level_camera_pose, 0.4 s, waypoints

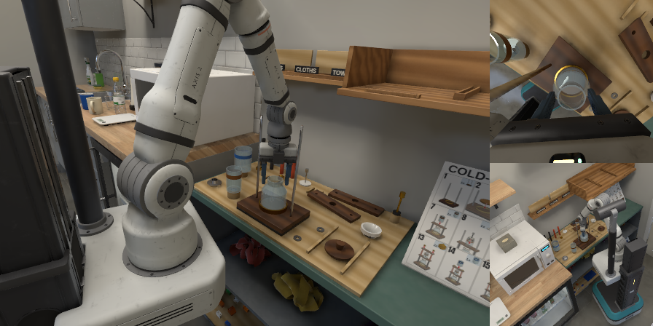R 111 381 748, 0 100 1, 100 0 -4, 63. Base. Camera 520, 1 40 92, 100 -4 0
R528595437500600501600500496063 B500500500

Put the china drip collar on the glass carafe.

R526589436500600501600500496066
